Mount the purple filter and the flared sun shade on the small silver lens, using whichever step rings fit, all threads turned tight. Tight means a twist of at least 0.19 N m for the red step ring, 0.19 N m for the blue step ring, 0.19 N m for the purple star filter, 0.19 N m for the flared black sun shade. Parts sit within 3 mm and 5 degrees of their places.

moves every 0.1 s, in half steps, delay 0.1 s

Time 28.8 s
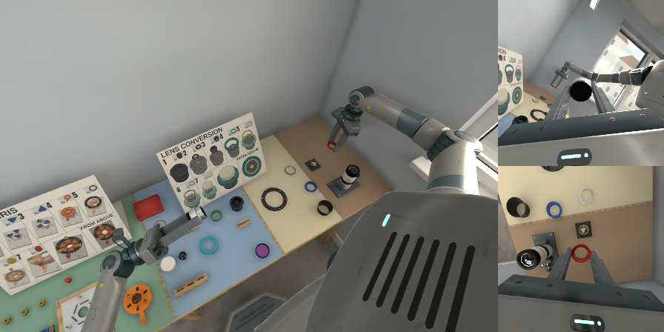C555 R593717427487599493473503596046e648639361 L466673324584474548521435427051e411688206

R368442384495434543500
R366440385497434546500
R366440385498436550500
R366440385502438553500
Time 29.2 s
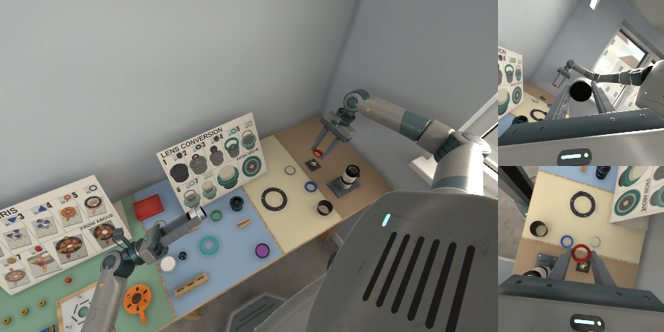C555 R571708408468593483439494579046e651637358 L466673324584474548521435427051e411688206

R366438385505440556500
R366438385508442559500
R366436385512444562500
R369436386514448563500
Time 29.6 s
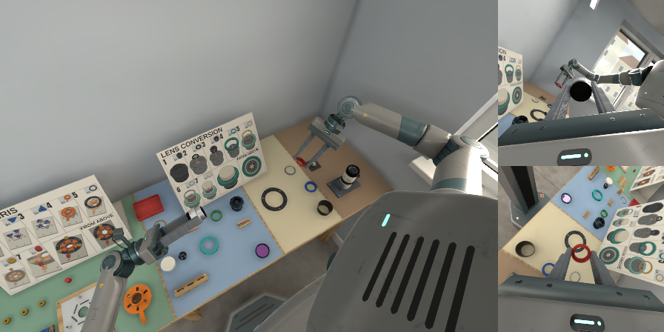C555 R549698389449581471421469552046e651640357 L466673324584474548521435427051e411688206

R369434386517450564500
R369434386521454565500
R370434388523458564500
R372436389526460565500
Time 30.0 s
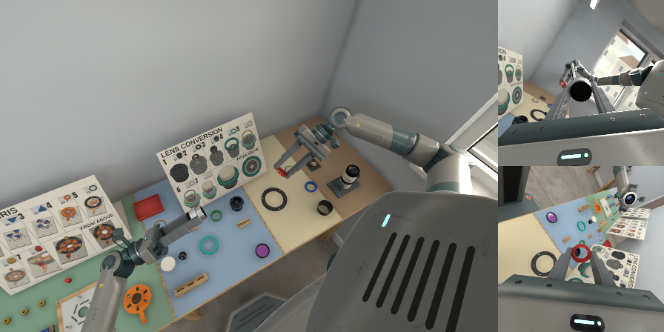C555 R527688371432563462427436524046e648648356 L466673324584474548521435427051e411688206

R372434389530464564500
R375436390531468563500
R376434392535472561500
R378438393537474561500
